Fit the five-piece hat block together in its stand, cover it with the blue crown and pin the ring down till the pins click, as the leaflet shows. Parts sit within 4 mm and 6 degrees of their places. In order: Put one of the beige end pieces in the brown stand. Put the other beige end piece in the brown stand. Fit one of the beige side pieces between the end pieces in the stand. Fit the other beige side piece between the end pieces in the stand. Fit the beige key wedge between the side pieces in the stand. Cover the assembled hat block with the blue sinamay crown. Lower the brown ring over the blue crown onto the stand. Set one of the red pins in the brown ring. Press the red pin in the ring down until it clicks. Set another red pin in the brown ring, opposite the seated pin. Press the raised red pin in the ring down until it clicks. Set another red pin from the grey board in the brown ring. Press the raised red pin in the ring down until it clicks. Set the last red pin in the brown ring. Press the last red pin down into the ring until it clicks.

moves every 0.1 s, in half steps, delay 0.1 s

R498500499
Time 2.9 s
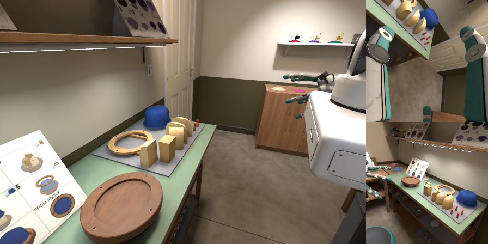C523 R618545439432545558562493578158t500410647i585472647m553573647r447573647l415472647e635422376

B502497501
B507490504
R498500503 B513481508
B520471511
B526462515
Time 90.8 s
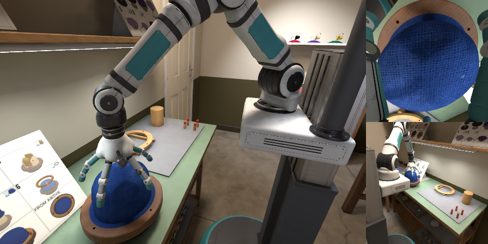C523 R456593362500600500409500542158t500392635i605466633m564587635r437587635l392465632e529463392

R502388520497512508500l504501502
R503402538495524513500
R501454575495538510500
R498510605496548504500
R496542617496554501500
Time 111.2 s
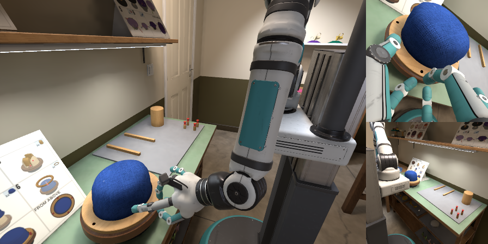C523 R488595346426554540560526576116t500427651i504498638m556577644r482524647l477493643e555468357

Rt500530497i510497504m490487505l512504492
Rt500526495i510497503m490487504l512504491
Rt500517495i510497503m490486503l511504491
Ri510497503m490486502l511504490
Ri509497502m490486501l510503490
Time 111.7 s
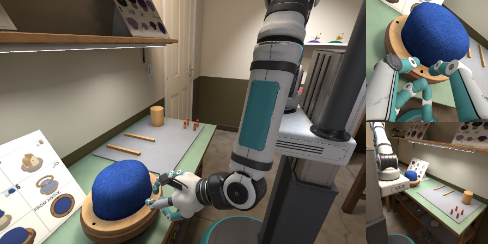C523 R488595346426554540560526576072t500468648i519494644m542558651r483524647l495498632e555468357

R501484501m490486501l510503490
R501458501m490486499l509503489
R498440515497498500500m490487499l508503489
R495434542496498498500m490487498l508502488
R490452575493498495500m491488497l507502488
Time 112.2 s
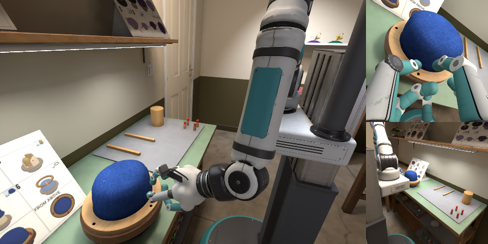C523 R488588347426554539559527576053t500471647i527491646m527537652r483523647l509503617e557462362

R484484604495498491500m494491497l506502488
R482508622492500488500m496494497l505502488
R482516628489502485500m497496497l505502487
R483516630486506485500
R485516628484510488500
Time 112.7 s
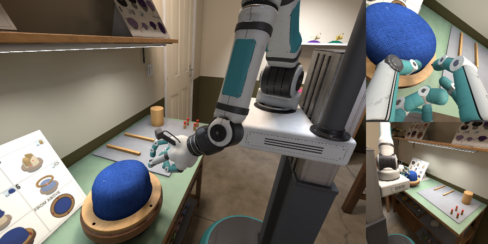C523 R484585374431564534561527574043t500471647i527491646m518525648r483523647l518506599e555450381

R486516627481514488500
R488514625479516486500
R492514627479518486500
R499516629479518486500
R503516628481518488500
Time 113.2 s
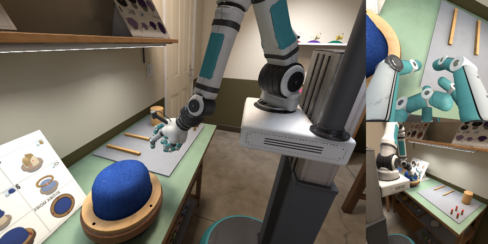C523 R481589405442576529572531563041t500471647i528491646m517523646r483523647l520507593e550446403

R509516628481518488500
R517516628479520486500
R524516627481520485500
R529516626481520485500
R534518623481522485500
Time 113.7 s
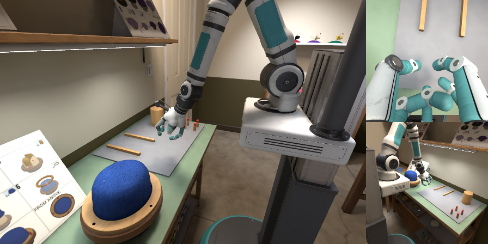C523 R484595442459589521586530541041t500471647i528491646m517523646r483523647l520507593e549445423

R542518619479524486500
R545516614479524486500
R550518611481522488500
R556520611484518488500
R560520613486514485500
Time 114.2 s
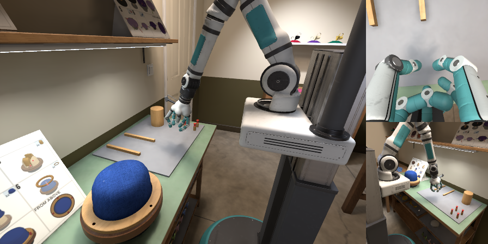C523 R495599474474596509596524516041t500471647i528491646m517523646r483523647l520507593e550448442

R560518613491510484500
R560516613494508484500
R559516611495506483500
R558516610498506483500
R554516606499506484500
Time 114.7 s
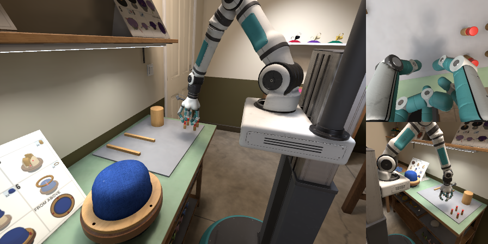C523 R511605504488599501599512505041t500471647i528491646m517523646r483523647l520507593e553456461

R544518590501504486500
R529526558500502489500
R514528528500500492500
R505516509
hold
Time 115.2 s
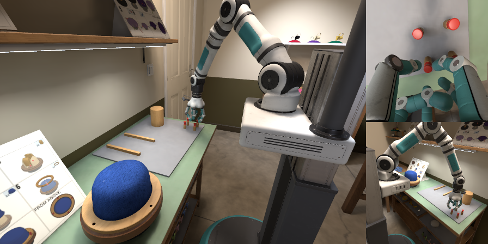C523 R522611524499600499600501502041t500471647i528491646m517523646r483523647l520507593e554466473

hold
hold
hold
hold
R499498499
R499498496
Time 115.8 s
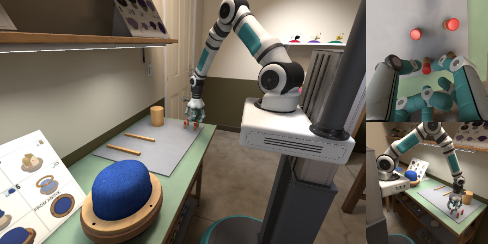C523 R522612524500600500600500502041t500471647i528491646m517523646r483523647l520507593e553466474

hold
hold
hold
R503514500
R504530502500498500500
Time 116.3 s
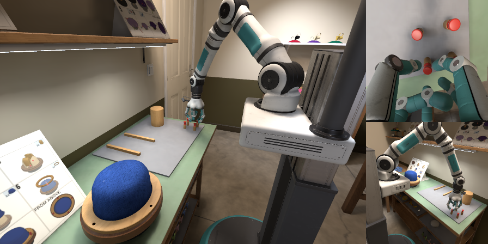C523 R521612524500600500600500502041t500471647i528491646m517523646r483523647l520507593e553466473

R503534500
R501528499
R501514499
R501504499
hold
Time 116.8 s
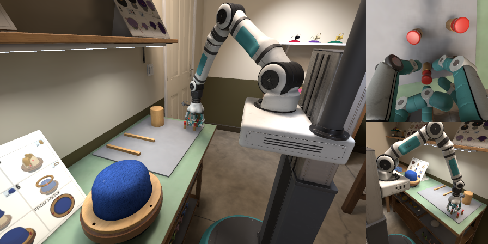C523 R522619524500600500600500503041t500471647i528491646m517523646r483523647l520507593e551471477

hold
Rt500510502m496494501r504494501
hold
Rt500511500
Rt500508498m496494500r504494500
Rm496494500r505493499
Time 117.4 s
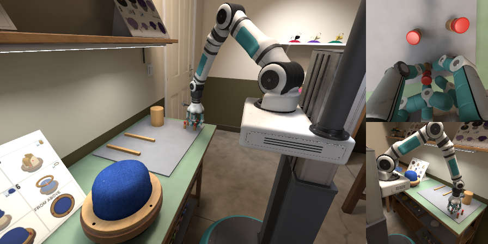C523 R522619524500600500600500503026t500482648i528491646m513518647r487518648l520507593e551471477

Rm495494499r505493498
Rm494492498r506492497
Rm494491496r506492496
Rm494491496r506492496
Rm493490494r506492496
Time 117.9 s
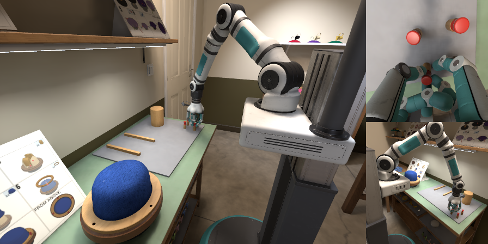C523 R522619524500600500600500503010t500484647i528491646m507509646r493509646l520507593e551471477

Rt500504499m492491494r507493496
Rt500506498r509493495
R500496500t500509496
R500484500t500511495
R501466499t500513493
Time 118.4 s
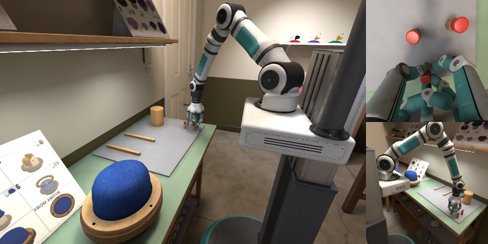C523 R522619524500600500600500503008t500484648i528491646m507507646r494507646l520507593e551471477

R501446499
R500436492500498500500
R494434467501482499500t500502498
R487440439500466497500t500503498
R484458417496452496500t500504497
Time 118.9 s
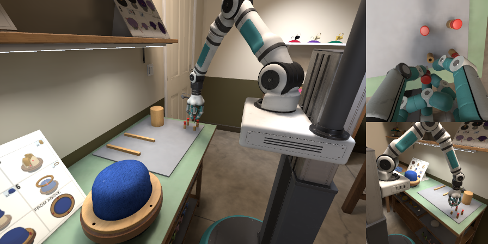C523 R521604520500600501599500512008t500484648i528491646m507507646r494507646l520507593e555461469

R480478407493446495500t500508495
R480488407493442495500t500511494
R481490409496442496500t500514492
R482488413494442497500
R484488417494444497500
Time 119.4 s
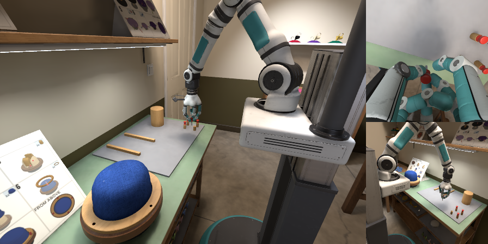C523 R515599495505600498580497560007t500484647i528491646m507507646r494507646l520507593e553453456

R484490420494444497500t500502500
R485490422496442498500t500503500
R485490424496442498500t500506500
R485490427496444498500t500510498
R485490427496444498500t500513495
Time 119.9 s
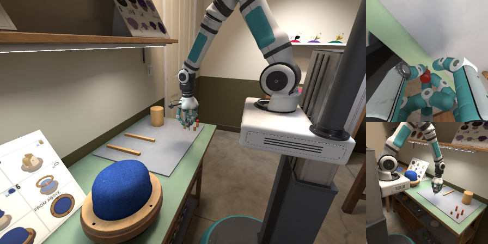C523 R510596474509600499538498593008t500483649i528491646m508506646r494506646l520507593e551449444

R485490430496442498500t500515492
R487490430496442498500
R487490433496442498500
R487490433497444500500
R487490433496444501500
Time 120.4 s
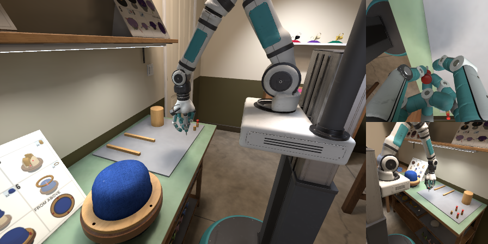C523 R506594455511599501484500599008t500485648i528491646m508508647r494508646l520507593e550446434

R486490434496442501500
R489492434497442500500
R489492434497442500500
R487490436497444500500
R487490436497444500500
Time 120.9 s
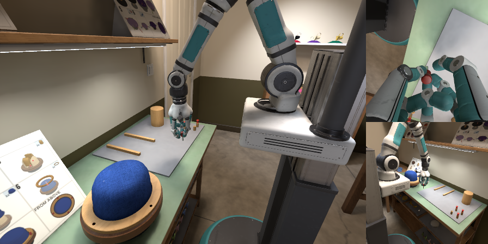C523 R502592437509599505435502576008t500486648i528491646m508508647r494508646l520507593e551444425

R489490437497442500500
R490490436497442500500
R489490434497442500500
R486490434499442501500
R486490434499444501500
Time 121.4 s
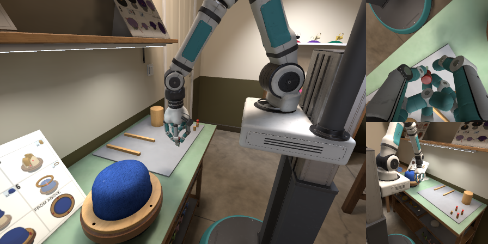C523 R498590419506600508405503531008t500486648i528491646m508508647r494508646l520507593e552443417

R487490433499444501500
R489490432499442501500
R487490430499442501500
R486490429499444501500
R486490429499444501500
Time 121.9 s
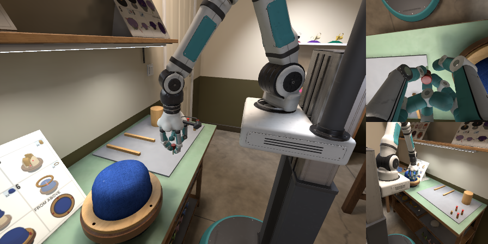C523 R494587402501600509401503483008t500486648i528491646m508508647r494508646l520507593e553443409

R488490427498442504500
R485490424498442504500
R485488422500442503500
R485488419501442504500
R485488416500442506500
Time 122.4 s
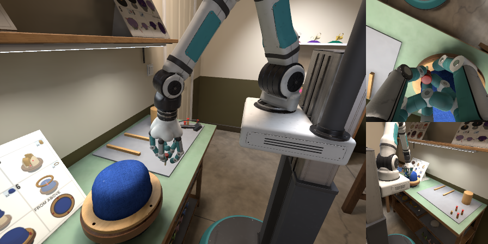C523 R488585379493599508428501430008t500486648i528491646m508508647r494508646l520507593e553444402

R482488413500444506500
R481488411501444504500
R482498413501448504500
R485512422503454503500
R491538449504462499500
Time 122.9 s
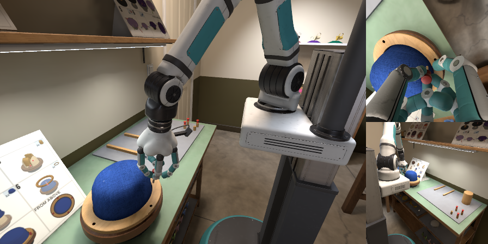C523 R483583358486599505468500405008t500486648i528491646m508508647r494508646l520507593e552447393

R495562477506474495500
R499566496504486496500
R501556501
R504532502
hold
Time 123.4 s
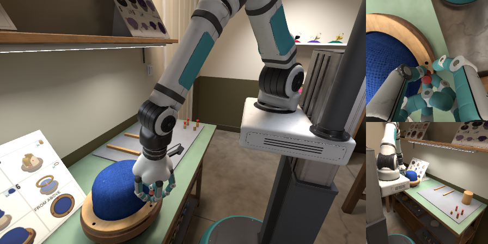C523 R482598350488599506489505401008t500486648i528491646m508508647r494508646l520507593e542456384

hold
hold
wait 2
R503498503
hold
hold
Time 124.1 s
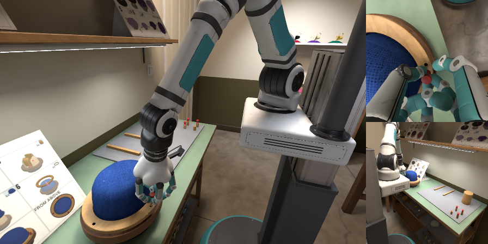C523 R482599350488599506488505401008t500486648i528491646m508508647r494508646l520507593e542457384

hold
R500504503
R498510504
R500512503
R501510499
R504508496
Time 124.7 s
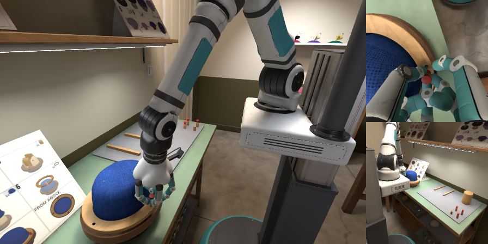C523 R481601351488599506488505401008t500486648i528491646m508508647r494508646l520507593e541458383

R504506496
R504504499t500500497
R503504500t500500496
R503502503t500499496
R503500506t500505494r508495495
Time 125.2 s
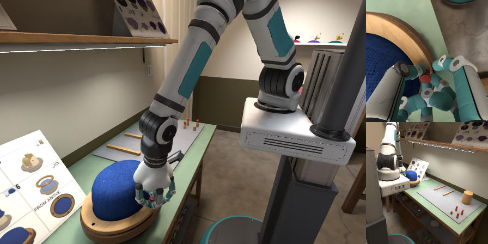C523 R482603350488599506488505401008t500482647i528491646m507506646r495506646l520507593e540459382

R501498507t500510495m492496495r508497496
R500498503499502501500t500516495
R497502500501502504500
R497504500504500510500t500504501
R499508501505498512500t500504500m492493494r507494495
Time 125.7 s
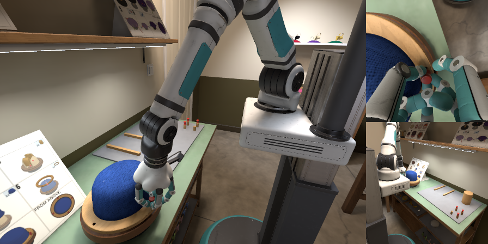C523 R481604350486599507487505401008t500485647i528491646m508508646r495508646l520507593e540459382

R501508501504500510500t500505499
R501508501t500509497
R501506501501500501500t500512494m492495495r508496496
Rt500514491
hold
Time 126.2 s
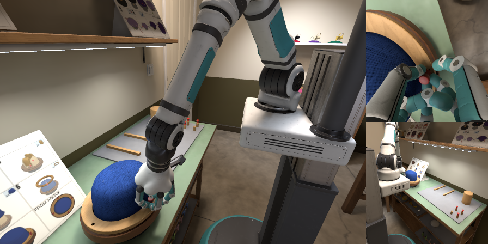C523 R480605350480598509487507401007t500483649i528491646m507506645r495507646l520507593e540460380

Rt500490500m504505501r496505501
Rt500490499r495505501
Rm504505500
Rt500489498m504505500r496505500
Rt500490501m504506500r496506500
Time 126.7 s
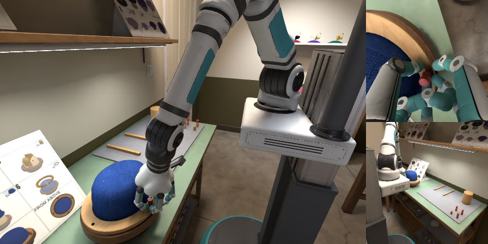C523 R481605350480598509488507401021t500475647i528491646m511512646r491512647l520507593e540460380

Rt500493502m504506500r496506500l499499500
Rm504506499r496506499
Rm504506499r496506499
Rt500501500r496506499l500499501
Rl500500502
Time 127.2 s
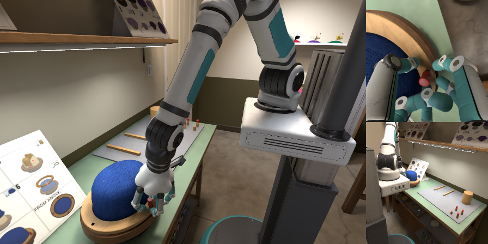C523 R481605350480598509487507401039t500467648i528491646m516520645r486520646l520506592e540460380

Rl500500503
Rl500501503
Rl500502502
R501496501l500502500
R501480499l500501498
R502464493
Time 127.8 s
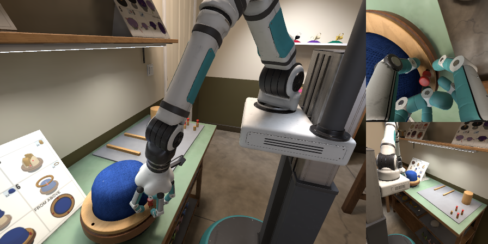C523 R480605350480598509487507401043t500467648i528491646m518522645r483523645l520508595e540460380

R502462482t500502499m500501501r500500501l500499498
R501472472t500503499
R500492476t500503499m499501502
R501508486t500503499
R499512496
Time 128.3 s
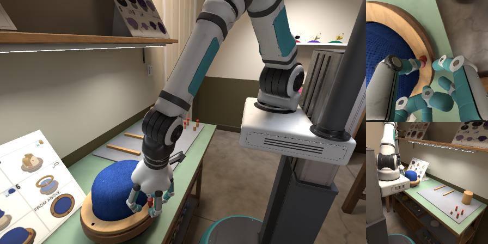C523 R480599345480598509487507401042t500470647i528491646m517523646r483523646l520507593e543458380

R499510501
R500516506t500502500
R501522504t500501500
R501526501
R500524500
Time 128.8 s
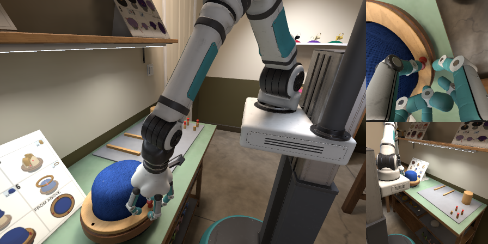C523 R480601345480597510487508401040t500472646i528491646m517523647r483523646l520507593e542460378

Rt500501501
hold
Rt500503501
R499514501
Rt500504501
R499510501
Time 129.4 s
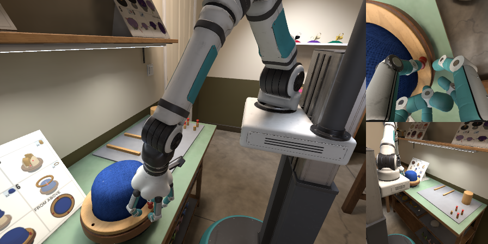C523 R480602345480597511487509401041t500472647i528491646m517523647r483523646l520507593e541461378

R499488501t500504500
R499458501
R500418503t500500499
R505396512496504501500t500497499
R512406540494520503500t500496500
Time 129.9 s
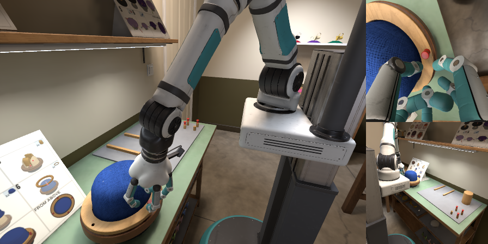C523 R479591345480597509487507401039t500475647i528491646m517523647r483523646l520507593e545456382

R521430573491538502500
R524470597493550498500
R525502610497556494500
R525516610499556493500
R525516607497556494500
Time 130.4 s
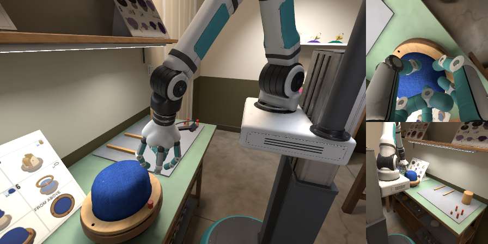C523 R485580368485598511449502414041t500472647i528491646m517523647r483523646l520507593e555445396

R525514602499558496500
R524514597500558494500
R522514592500558494500
R520514590500556497500
R522512589500556497500
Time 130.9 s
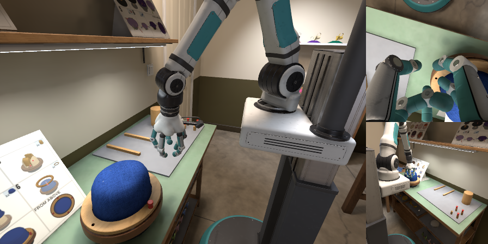C523 R491585394497599515412504452041t500472647i528491646m517523647r483523646l520507593e555443405

R520510584500558497500
R521512582501558499500
R521512582501556499500
R521510579500556500500
R521510579500556500500
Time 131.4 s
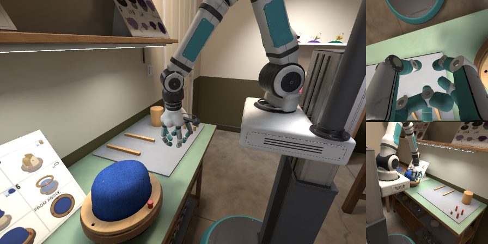C523 R497588416506599513400506504041t500472647i528491646m517523647r483523646l520507593e553443413

R519510577501556499500
R518510576503558500500
R519512574503558500500
R521512576503556500500
R519510574503556500500
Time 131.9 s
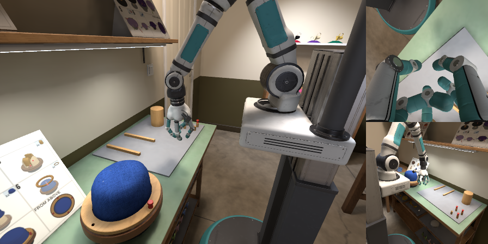C523 R502592437513599508417506555041t500472647i528491646m517523647r483523646l520507593e550445422

R519510574503556500500
R521510576503556500500
R519510577503558503500
R521510576504558502500
R521510576504556502500
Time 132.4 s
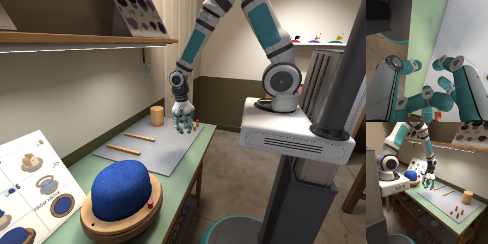C523 R507595457515599502457505590041t500472647i528491646m517523647r483523646l520507593e549447433

R521510579504556502500
R522510580504556502500
R522510580504556502500
R522512580504556502500
R522512583506556503500
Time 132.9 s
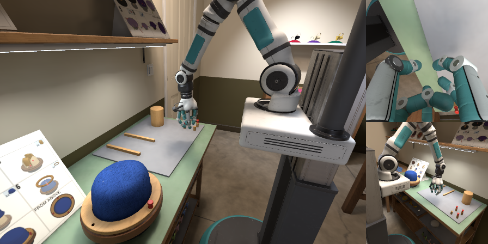C523 R512598478514599497509502600041t500472647i528491646m517523647r483523646l520507593e549450445

R522512586506556503500
R525512589506558503500
R524514592506556503500
R526514593507556505500
R526514596507556505500
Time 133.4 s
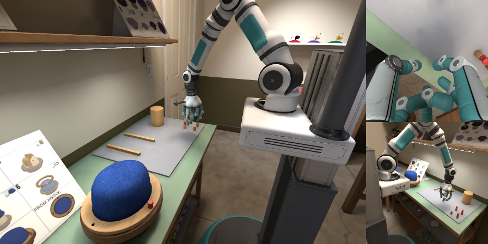C523 R517602499510599495554499584041t500472647i528491646m517523647r483523646l520507593e551456459

R528514602508556506500
R529516606508556506500
R528516607508554506500
R524516600508548506500
R520524572507534505500
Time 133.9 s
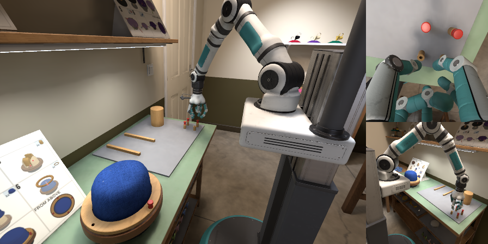C523 R524606528502600498589499545041t500472647i528491646m517523647r483523646l520507593e556465473

R511530539504520502500
R504520513
R501506501
hold
hold
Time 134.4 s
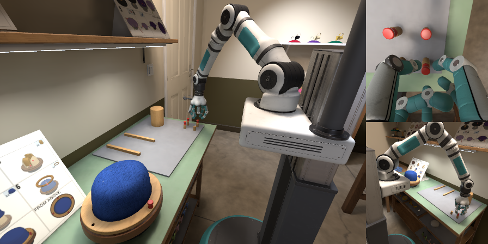C523 R527612539501600500596499528041t500472647i528491646m517523647r483523646l520507593e556471480

hold
hold
R500496494
hold
R500498497
hold
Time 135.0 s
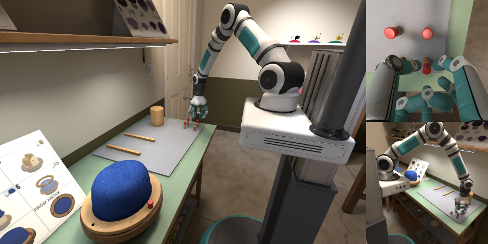C523 R527611538501600500596499528041t500472647i528491646m517523647r483523646l520507593e556470480

hold
R503514497
R504530496499502501500
R503534497
R501528499
R501516499
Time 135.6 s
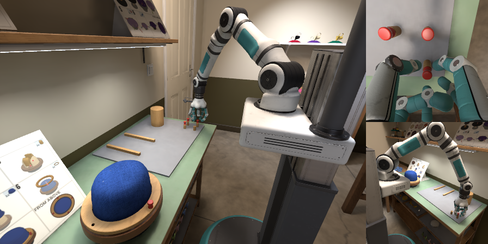C523 R527616538500600499596500528041t500472647i528491646m517523647r483523646l520507593e556474482

hold
hold
hold
Rt500510501m496495500r504494500
hold
Rt500511500m496495500
